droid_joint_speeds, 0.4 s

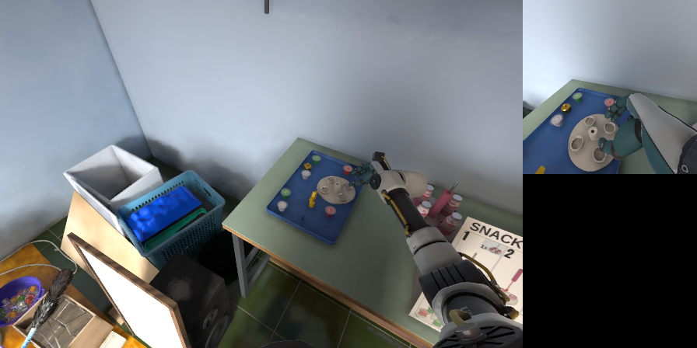R joints 17 42 66 49 -36 42, 553 -566 96, 48 41 -78, 65 -76 0, 38, tips 15 21 124, 24 73 125, 6 74 125, -10 40 66, -21 39 60. Torso joints 385. Base. Head -20 43. Camera 83 -43 731, 67 -25 -70, -34 -94 0

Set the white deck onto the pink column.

[0.07, -0.17, -0.12, -0.36, 0.12, 0.28, 0.61, 0.000, 0.000, 0.000, 0.000, 0.000, 0.000, 0.000, 0.000, 0.000, 0.000, 0.000, 0.000, 0.000, 0.000, 0.000, 0.000, 0.000, 0.000, 0.000, 0.00, 0.00]
